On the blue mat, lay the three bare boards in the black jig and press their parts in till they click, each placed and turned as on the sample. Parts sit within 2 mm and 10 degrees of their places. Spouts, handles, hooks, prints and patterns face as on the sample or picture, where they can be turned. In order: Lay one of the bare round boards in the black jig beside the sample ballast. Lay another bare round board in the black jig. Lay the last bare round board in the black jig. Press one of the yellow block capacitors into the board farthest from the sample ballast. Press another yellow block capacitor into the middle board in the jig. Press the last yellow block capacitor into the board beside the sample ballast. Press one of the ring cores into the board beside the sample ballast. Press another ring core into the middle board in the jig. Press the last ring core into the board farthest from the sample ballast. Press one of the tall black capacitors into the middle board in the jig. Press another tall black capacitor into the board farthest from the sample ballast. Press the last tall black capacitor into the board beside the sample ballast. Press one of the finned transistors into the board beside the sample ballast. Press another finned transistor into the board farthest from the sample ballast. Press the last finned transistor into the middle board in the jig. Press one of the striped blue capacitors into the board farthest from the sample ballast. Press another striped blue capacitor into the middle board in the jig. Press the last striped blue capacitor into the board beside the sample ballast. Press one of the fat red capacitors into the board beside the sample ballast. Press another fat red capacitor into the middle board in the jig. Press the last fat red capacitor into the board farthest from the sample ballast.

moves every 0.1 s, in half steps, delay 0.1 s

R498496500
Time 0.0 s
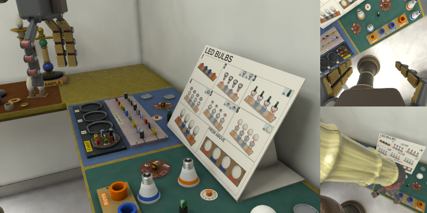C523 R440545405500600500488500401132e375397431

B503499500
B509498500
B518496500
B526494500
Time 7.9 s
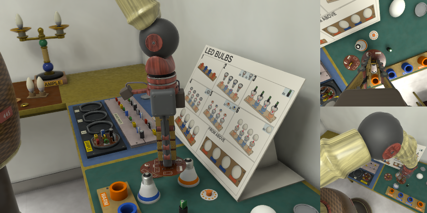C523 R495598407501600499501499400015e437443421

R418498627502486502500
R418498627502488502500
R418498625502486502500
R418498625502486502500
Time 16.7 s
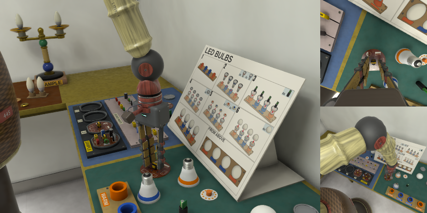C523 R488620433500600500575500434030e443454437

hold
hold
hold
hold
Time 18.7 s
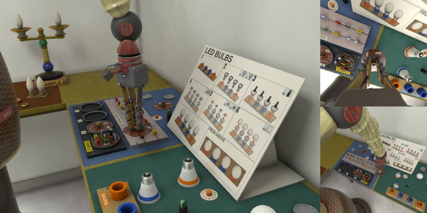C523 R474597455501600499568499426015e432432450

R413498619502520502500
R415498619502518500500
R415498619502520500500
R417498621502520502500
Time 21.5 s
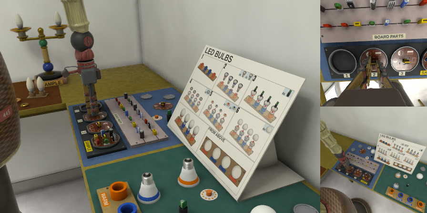C523 R426617524500600500535500406015e410445509

hold
R498498498500500500510
R498498498500500500509
hold
hold
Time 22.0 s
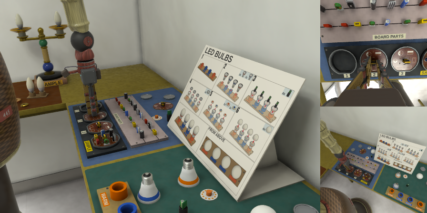C523 R426617524500600500535500406017e410445509

hold
hold
hold
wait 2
R498486498
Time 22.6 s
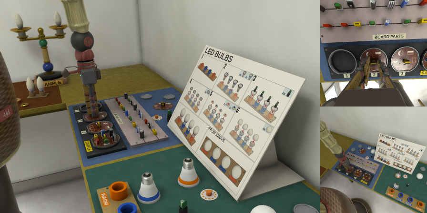C523 R426617524500600500535500406025e410445509

R502470500500498500500
R516442505500492500500
R537424513500484500505
R572426526500470500500
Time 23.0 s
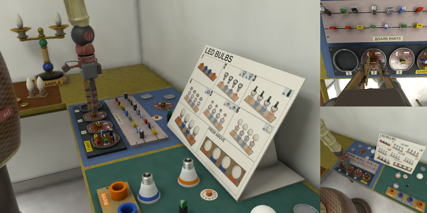C523 R428610525500600500538500408025e409440507

R603446538500454500500
R628470548500444500500
R636488551500442500500
R638496549500440498500
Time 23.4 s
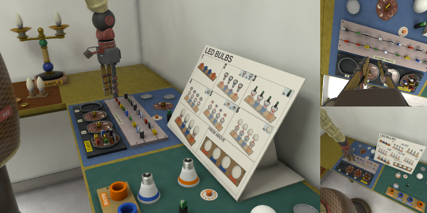C523 R450601533499600500565500424030e413436503

R638496549500440498500
R636494550500440498500
R632496548502442498500
R616506541502448496500
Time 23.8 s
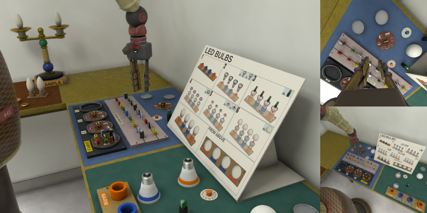C523 R478601543499600499590501457030e424447504

R593520535502458496500
R556540522500472498500
R525554510502486498500
R502548500
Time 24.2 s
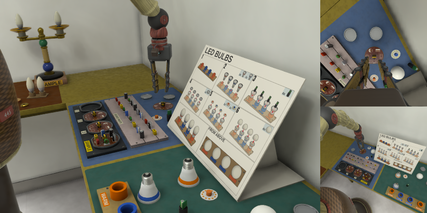C523 R495607550498600499598501482030e431463506

R498528498
R496508498
hold
hold
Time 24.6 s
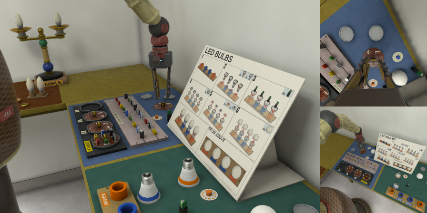C523 R496613550500600500599500483030e433470506

hold
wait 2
R496494498
hold
hold
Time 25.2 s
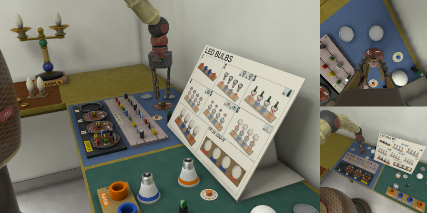C523 R496613550500600500599500483030e433470506

hold
R498502498500502500500
R496510500500506500500
R496524500500508500500
R496532500500506500500
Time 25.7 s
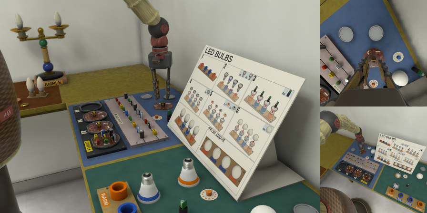C523 R496614550500600500598500481030e433471507

R496528498500504500500
R496516498500502498470
R498504498
R496500496
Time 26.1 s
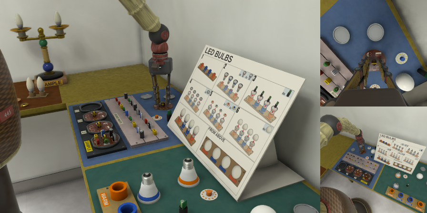C523 R496620550500600500598500478030e433476507

hold
hold
hold
hold
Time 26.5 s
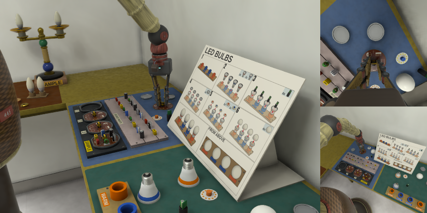C523 R495620550500600500598500478016e433476507

hold
hold
R498490498
R496478498
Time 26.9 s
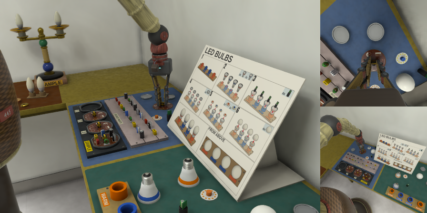C523 R495620550500600500598500478016e433476507

R484448497500504500500
R468422499500512500500
R434406499500524500500
R400410498500536502500
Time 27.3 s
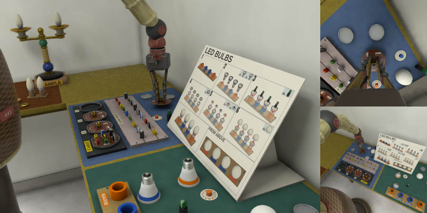C523 R493612550501600500597499475015e431467507

R375434498500544502500
R365462496500548502500
R359486497498550502500
R359494499500550502500
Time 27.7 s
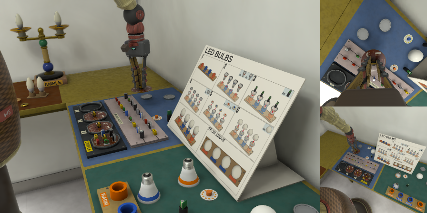C523 R470599550501600500586499449015e420446508

R359498497500550504500
R357498495500552504500
R359498497500550502500
R365502497500548502500
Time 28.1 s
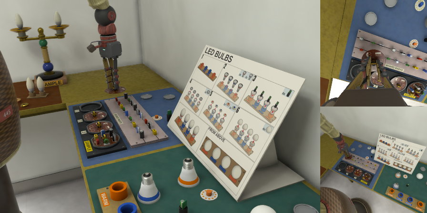C523 R442599550500600500563500422015e407437512

R387518497500540502500
R416536499500532502500
R452552498500518502500
R478556500
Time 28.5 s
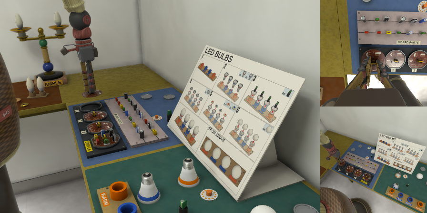C523 R419603549501600499538499407015e396436518

R494544496502502500500
R498524496
hold
R496498498
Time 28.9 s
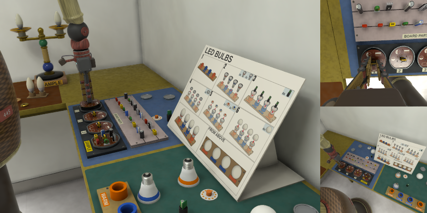C523 R417612549500600500535500406015e397443521

hold
hold
hold
hold
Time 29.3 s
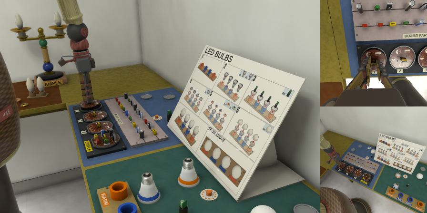C523 R417612549500600500535500406015e397443521

R500504498
R500510498
R498514498
R498510498
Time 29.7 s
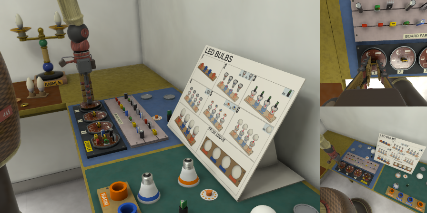C523 R417614549500600500535500406015e397445521

R498508498
R498506498
Re511512511
hold
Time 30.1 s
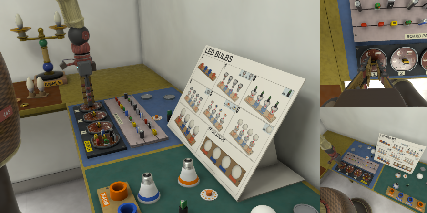C523 R417616549500600500535500406015e398447522

hold
hold
R498498498500500500510
R498496498500500500509
hold
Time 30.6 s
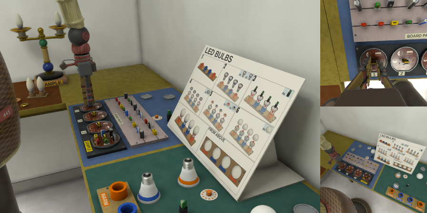C523 R417616549500600500535500406015e398447523

hold
hold
hold
hold
